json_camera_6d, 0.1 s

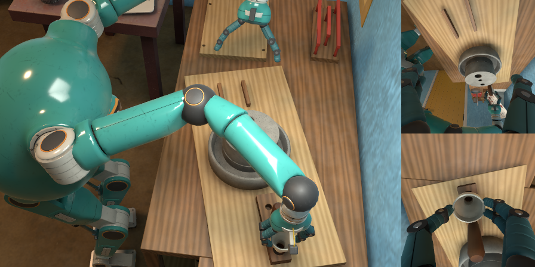R 201 254 1091, 1 57 82, -100 0 1, 52, tips 0 -35 145, 12 34 147, -12 35 147. L 131 -228 1271, -13 88 47, 96 23 -17, 126, tips 0 87 138, 12 -85 140, -12 -85 140. Base. Camera 1960, -1 -57 -82
{"right": {"position": [0.201, 0.254, 1.091], "rotation": [-0.006, 0.821, -0.570, -1.000, 0.001, 0.012], "gripper": 0.052, "thumb": [0.000, -0.035, 0.145], "index": [0.012, 0.034, 0.147], "middle": [-0.012, 0.035, 0.147]}, "left": {"position": [0.131, -0.228, 1.271], "rotation": [0.261, -0.423, 0.867, 0.956, 0.234, -0.174], "gripper": 0.126, "thumb": [0.000, 0.087, 0.138], "index": [0.012, -0.085, 0.140], "middle": [-0.012, -0.085, 0.140]}, "base": [0.000, 0.000, 0.000]}

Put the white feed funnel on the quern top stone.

{"right": {"position": [0.201, 0.229, 1.054], "rotation": [-0.005, 0.822, -0.570, -1.000, 0.000, 0.010], "gripper": 0.037, "thumb": [0.000, -0.024, 0.143], "index": [0.012, 0.026, 0.146], "middle": [-0.012, 0.026, 0.146]}, "left": {"position": [0.131, -0.227, 1.272], "rotation": [0.262, -0.424, 0.867, 0.956, 0.235, -0.174], "gripper": 0.126, "thumb": [0.000, 0.087, 0.138], "index": [0.012, -0.085, 0.140], "middle": [-0.012, -0.086, 0.140]}, "base": [0.000, 0.000, 0.000]}
